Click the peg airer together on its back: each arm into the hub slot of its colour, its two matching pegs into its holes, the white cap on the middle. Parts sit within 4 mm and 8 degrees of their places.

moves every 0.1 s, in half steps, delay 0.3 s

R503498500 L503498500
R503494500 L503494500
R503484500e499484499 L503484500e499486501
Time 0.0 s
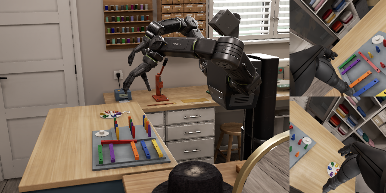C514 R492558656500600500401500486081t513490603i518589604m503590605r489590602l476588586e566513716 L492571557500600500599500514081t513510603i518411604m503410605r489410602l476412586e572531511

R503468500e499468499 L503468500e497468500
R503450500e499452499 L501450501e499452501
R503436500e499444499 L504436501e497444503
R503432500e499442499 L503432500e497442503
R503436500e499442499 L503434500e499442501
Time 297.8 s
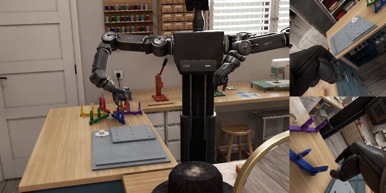C514 R466612650520596482590489541012t512522604i512556605m505536562r491534555l482533549e449530705 L583579582500600500595500532012t513478605i512443606m506463562r491467556l482467550e677526608

Rt500487502i500515502m499502517
Rt500476501i505525501m498520536
Rt500473498i505524498m498541538
Rt501479497i505518497m501550525
Ri504509498m502533508
Rm502518500
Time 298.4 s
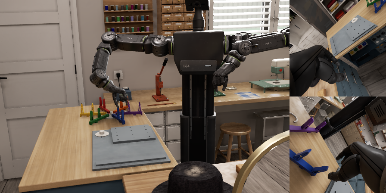C514 R466612650520596482590489541032t512510606i513571607m504539581r491534556l482533550e449530705 L583579582500600500595500532012t513478605i512443606m506463562r491467556l482467550e677526608

hold
hold
hold
hold
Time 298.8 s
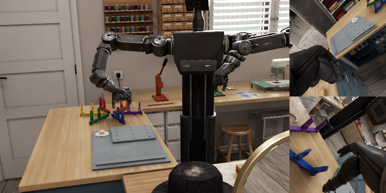C514 R466612650520596482590489541081t513490603i519589604m505586606r491534556l482533550e449530705 L583579582500600500595500532012t513478605i512443606m506463562r491467556l482467550e677526608

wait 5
R500498497501504501500t500509501i500493501m500496500
R495502488501510501500t500515501i500487501m500491500
R484508464503526505500t500516501i500486501m500488500
R471516436506544508500t499514500i500488500m500488500
R456526402513566512500t499507500i500489500m500488500
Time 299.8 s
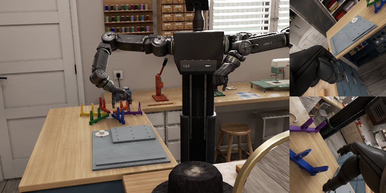C514 R465612650520596482591489540080t513494604i520585605m505588605r491534556l482533550e449530705 L583579582500600500595500532012t513478605i512443606m506463562r491467556l482467550e677526608

R444534374519584512500t500506500i500495500m500489500
R434538355523596510500i500496500m500495500
R431540349525602509500t500502500i500499500m500500499
R433540356523598507500t500507500i500496500m500498500r500500499l501500499
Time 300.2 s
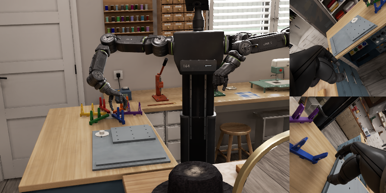C514 R460615640511598483598492516049t512509604i520569605m505572605r491534556l482533550e447533701 L583579582500600500595500532012t513478605i512443606m506463562r491467556l482467550e677526608

R441540372520588505500t500501500i500499500r501500500l501499500
R455536403514568502500t500506500i500496500m500496500r500500499
R471532434510546501500t500497500i500501500m500499500r500500501
R485522465504526501500
